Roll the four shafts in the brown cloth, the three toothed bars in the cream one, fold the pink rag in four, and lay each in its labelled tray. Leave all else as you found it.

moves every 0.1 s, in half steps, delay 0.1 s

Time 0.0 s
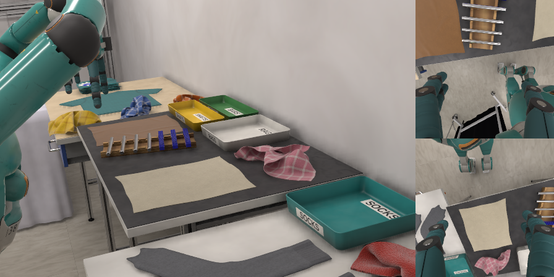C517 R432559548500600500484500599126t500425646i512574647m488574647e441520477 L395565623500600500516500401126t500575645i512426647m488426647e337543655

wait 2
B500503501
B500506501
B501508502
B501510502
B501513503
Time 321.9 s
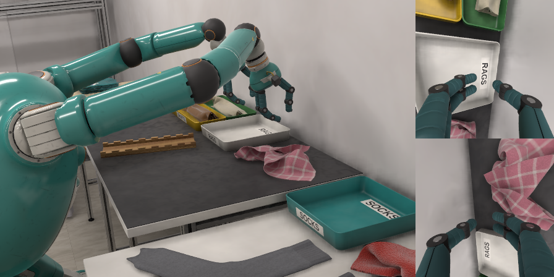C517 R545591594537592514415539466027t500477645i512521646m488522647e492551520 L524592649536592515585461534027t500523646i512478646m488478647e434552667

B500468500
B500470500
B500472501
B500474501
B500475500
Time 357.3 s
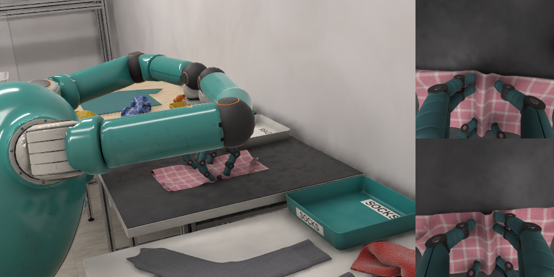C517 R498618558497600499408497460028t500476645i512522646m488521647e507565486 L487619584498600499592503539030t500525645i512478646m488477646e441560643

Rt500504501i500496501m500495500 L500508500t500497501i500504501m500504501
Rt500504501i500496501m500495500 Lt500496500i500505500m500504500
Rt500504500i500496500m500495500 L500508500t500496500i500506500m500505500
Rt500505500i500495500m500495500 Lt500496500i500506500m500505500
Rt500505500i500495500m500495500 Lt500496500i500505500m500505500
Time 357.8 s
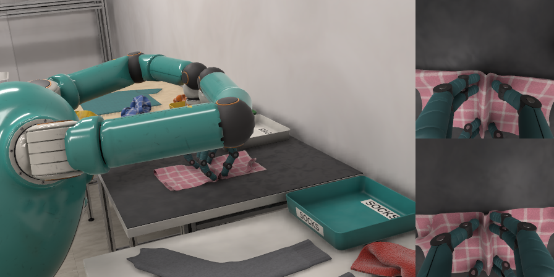C517 R498618558497600499408497460016t500482645i512516647m488514647e507565486 L487619584497600499592503540019t500520645i512484647m488483647e441560642

Rt500505500i500495500m500495500 L500506502t500496501i500505500m500505500
Rt500505500i500495500m500495500 Lt500496501i500505500m500505500
Rt500505500i500495500m500494500 Lt500496500i500505500m500505500
Rt500505500i500495500m500495500 Lt500495500i500505500m500505500
Rt500505500i500495500m500494500 Lt500495500i500505500m500505500
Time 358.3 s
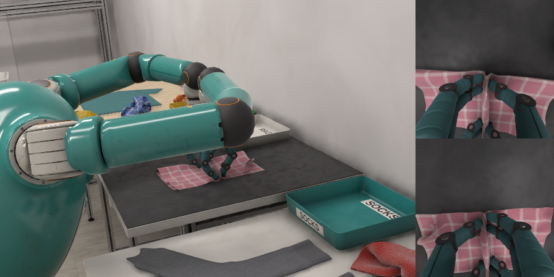C517 R498618558497600499408497460003t500488646i512510647m488508647e507565486 L487619584497600499592503539006t500514645i512492647m488490647e441560642

Rt500500499i500494500m500493500 L500508500i500505500m500505500
Rt500500499i500493499m500493499 Li500505500m500505500
R502508500t500509496i500494497m500493496 L500508502t500500499i500506500m500506500
Rt500517493i500491495m500490494 L500508502t500499499i500502499m500504499
R502506500t500522490i500487493m500487492 Lt500491497i500506497m500506497
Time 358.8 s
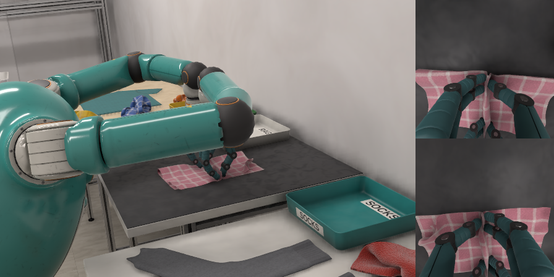C517 R498617558497600499408497460001t500487646i512507647m488504647e507565486 L487618584497600498592503539002t500514646i512496648m488494648e441560642

Lt500484494i500510495m500510495
L500506502t500480491i500514493m500514493
hold
R502508498
hold
R502506498 L500508500
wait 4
R500508500
hold
R502506498 L500506502
hold
L500508500
hold
hold
hold
R502508500 L500506502
hold
hold
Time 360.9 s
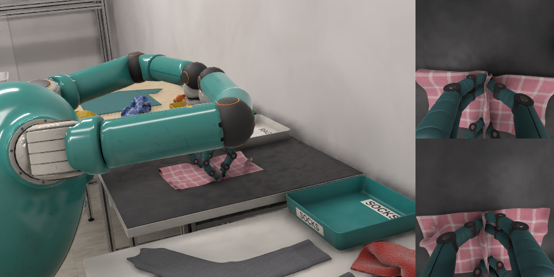C517 R498618558497600499408497460001t500489646i512508647m488505647e507565486 L487619584497600498592503540000t500512646i512495647m488494647e441560642

L500508500
R500506498
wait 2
R502504500 L500504500
R502500500 L500500502
R502496500 L500496502
R500490500 L500492500
R500486498 L500488500
R500484498 L500484500
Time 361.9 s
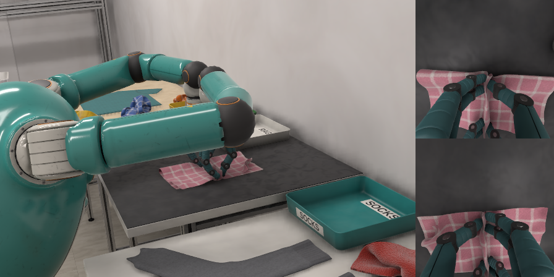C517 R498617558497600499408497460001t500489646i512508647m488505647e507564486 L487618584497600498592504539000t500512646i512495647m488494647e441560642

R502484500 L500482500
R502480500 L500480500
R500476500 L500478500
R500474500 L500474502
R500470500 L498470502
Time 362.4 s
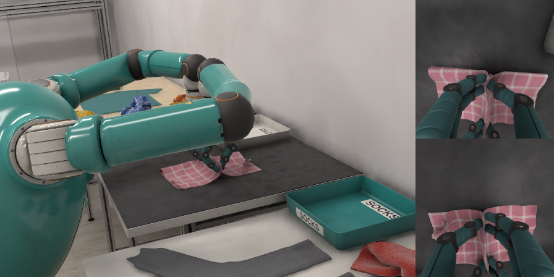C517 R498611558497600499408497460001t500489646i512508647m488505647e507562486 L487613584497600498592504540000t500512646i512495647m488494647e441558642

R502468500 L498468500
R502466500 L500466500
R500466500 L500464500
R500464500 L500464500
R500464500 L500464502e497478496
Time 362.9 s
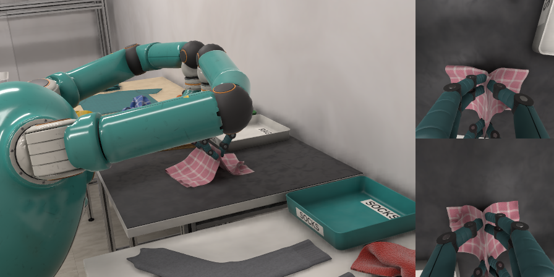C517 R498603558497600499408497460001t500489646i512508647m488505647e506558487 L487604584497600498592504539000t500512646i512495647m488494647e441554642

R500464500 L500466500e499478494
R500466500e495476505 L500466500e497480496
R500468500e495474503 L500468500
R502468500e494470499 L500468500
R502470500500502498500e492466500 L500470500502500498500
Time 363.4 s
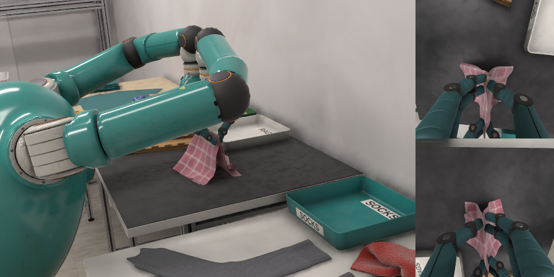C517 R498593558497600499408497460001t500489646i512508647m488505647e505552487 L487594584497600498592504540000t500512646i512495647m488494647e440549640

R502470500503502493500e491464498 L500470502503500493500
R500474500502502491500 L500474502504500491500
R502472502504502491500 L504472501504502491500
R504474501502502491500 L505474503504502491500
R504472501502500491500 L507474503504502491500
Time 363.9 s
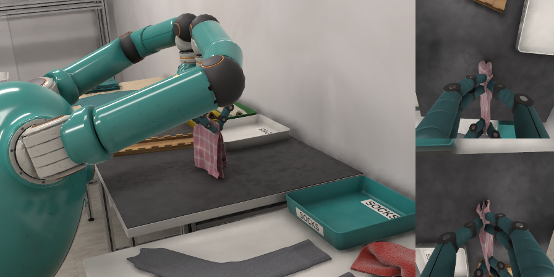C517 R499586559502600501408503461001t500489646i512508647m488505647e503545487 L487587584502600501592498539000t500512646i512495647m488494647e439544640

R504474501502500491500 L507474503504500491500
R504474501504502491500 L507474503502500491500
R505474503504502491500 L507474505504502491500
R505476503503502493500 L507476505505502493500
R504486501501500496500 L504486501
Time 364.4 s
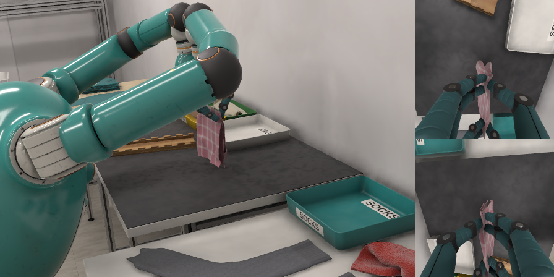C517 R500578559510599504408511463001t500489646i512508647m488505647e502541487 L489579585511599504592488538000t500512646i512496647m488494647e438541639

R502496500 L502496500500500498500
hold
hold
hold
hold
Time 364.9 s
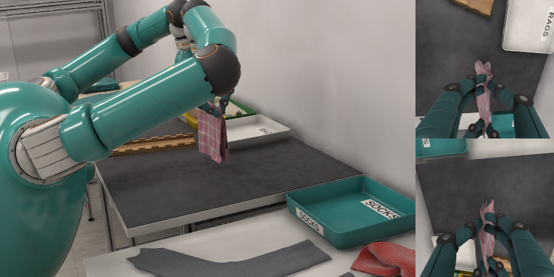C517 R500577559512599504408513463001t500489646i512508647m488505647e502540487 L490578585513599505592486537000t500512646i512496647m488495647e438540639

hold
hold
hold
hold
hold
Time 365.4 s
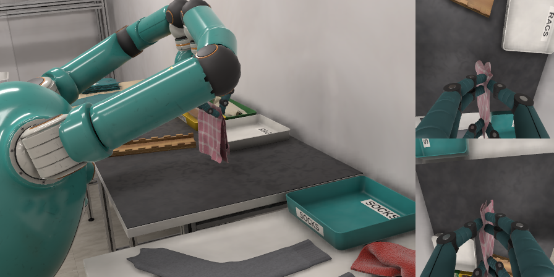C517 R500577559512599504408513463001t500489646i512508647m488505647e502540487 L490578585513599505592486537000t500512646i512496647m488495647e438540639

hold
hold
hold
hold
hold
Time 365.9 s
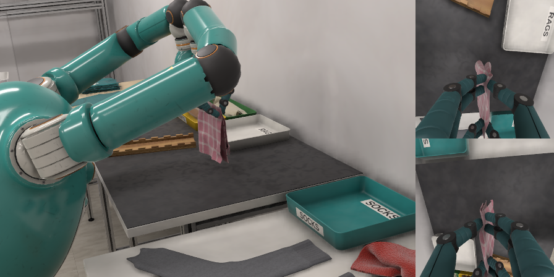C517 R500577559512599504408513463001t500489646i512508647m488505647e502540487 L490578585513599505592486537000t500512646i512496647m488495647e438540639

hold
hold
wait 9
B500502500
B500506500
B500512500
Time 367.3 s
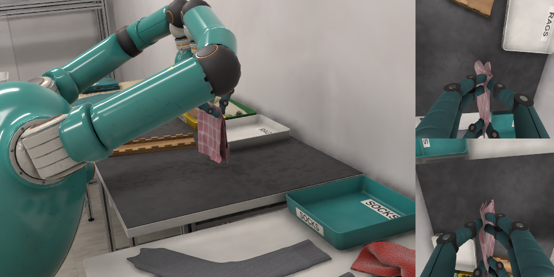C517 R500577559512599504408513463001t500489646i512508647m488505647e502540487 L490578585513599505592486537000t500512646i512496647m488495647e438540639

B500517500
B501522500
B501526500
B501530501
B500532501
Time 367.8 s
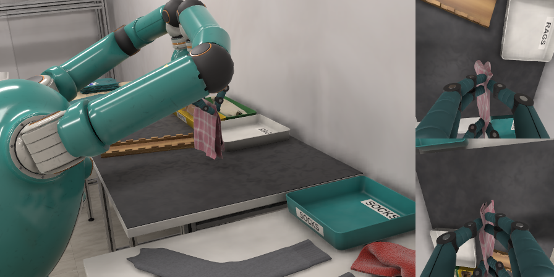C517 R497577568512599504408513463001t500489646i512508647m488505647e498540496 L487578594513599505592486537000t500512646i512496647m488495647e435540648

B500534500
B501536500
B501538500
B501538501
B501537501
